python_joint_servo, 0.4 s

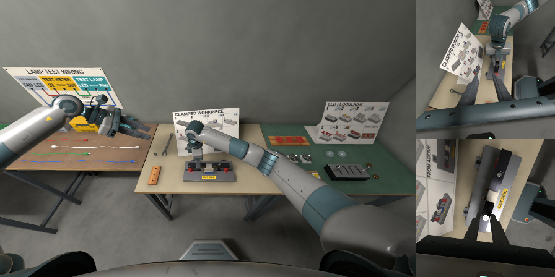R joints 52 5 -69 87 -130 101 152, 556 57 114, 0 0 -100, -99 -14 0, 28. L joints 47 67 -43 113 -77 64 -38, 568 275 346, 22 -67 -71, -95 -31 -1, 42. Torso joints 930. Base. Head 0 48. Camera 135 3 793, 67 0 -75, 0 -100 0
right.servo_j([0.904, 0.096, -1.200, 1.520, -2.267, 1.770, 2.652])
right.gripper.move(0.028)
left.servo_j([0.812, 1.161, -0.746, 1.964, -1.341, 1.123, -0.660])
left.gripper.move(0.042)
torso.move(0.930)
base.move(0.000, 0.000, 0.000)
head.move(-0.003, 0.838)

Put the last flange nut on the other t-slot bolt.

right.servo_j([0.913, 0.097, -1.189, 1.539, -2.256, 1.794, 2.669])
left.servo_j([0.806, 1.160, -0.757, 1.960, -1.372, 1.116, -0.636])
